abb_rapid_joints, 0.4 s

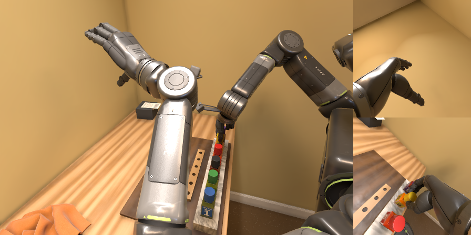R joints 140 5 -117 106 106 -93 148, 438 -48 140, -1 1 -100, 48 -88 -1, 22, tips 15 27 124, 23 64 125, 6 65 125, -10 43 56, -22 42 51. L joints 103 59 -55 113 19 -56 61, 605 275 487, 94 0 -34, -34 0 -94, 96, tips 15 12 123, 21 -106 124, 4 -106 125, -13 -107 122, -28 -104 102. Torso joints 173. Camera 199 528 574, 55 -68 -49, -78 -62 -2
T_ROB_R: MoveAbsJ [140.0,5.2,-117.1,105.9,105.9,-92.7,147.7], vmax, fine, tool0;
T_ROB_R: g_MoveTo 22.1;
T_ROB_R: Set_thumb [14.8,27.5,124.2];
T_ROB_R: Set_index [23.4,64.0,125.0];
T_ROB_R: Set_middle [5.9,65.2,124.7];
T_ROB_R: Set_ring [-10.3,43.1,56.2];
T_ROB_R: Set_little [-21.8,41.7,51.0];
T_ROB_L: MoveAbsJ [103.4,58.6,-55.0,112.9,19.5,-56.3,60.6], vmax, fine, tool0;
T_ROB_L: g_MoveTo 96.0;
T_ROB_L: Set_thumb [15.1,12.0,123.1];
T_ROB_L: Set_index [21.1,-105.7,124.2];
T_ROB_L: Set_middle [4.0,-106.2,125.3];
T_ROB_L: Set_ring [-12.5,-106.9,121.6];
T_ROB_L: Set_little [-28.1,-104.4,102.2];
Set_torso [173.3];

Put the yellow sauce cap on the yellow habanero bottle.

T_ROB_R: MoveAbsJ [139.0,3.8,-117.4,102.8,109.3,-95.4,152.0], vmax, fine, tool0;
T_ROB_R: g_MoveTo 23.9;
T_ROB_R: Set_thumb [14.8,26.2,124.3];
T_ROB_R: Set_index [23.6,65.0,125.0];
T_ROB_R: Set_middle [5.9,66.5,124.8];
T_ROB_R: Set_ring [-10.5,43.4,56.0];
T_ROB_R: Set_little [-21.1,40.8,51.8];
T_ROB_L: MoveAbsJ [103.4,58.6,-55.0,113.0,19.5,-56.3,60.5], vmax, fine, tool0;
